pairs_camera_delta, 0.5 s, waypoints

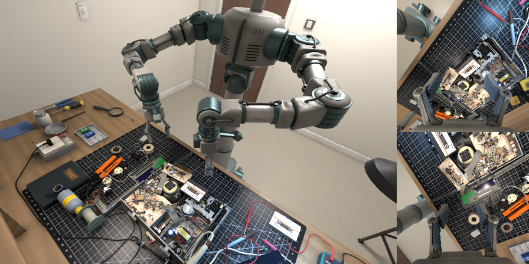R -160 20 778, 9 87 49, -91 27 -30, 61. L 32 105 674, 0 73 69, 5 69 -73, 89. Base. Camera 710, 10 -75 -65

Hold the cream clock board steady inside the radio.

R: position x=+57 y=+42 z=+2 rotation rx=-4.8 ry=-17.8 rz=-18.3 grip=-13 | L: position x=-34 y=+59 z=+28 rotation rx=-0.3 ry=+20.7 rz=+15.2 grip=-3
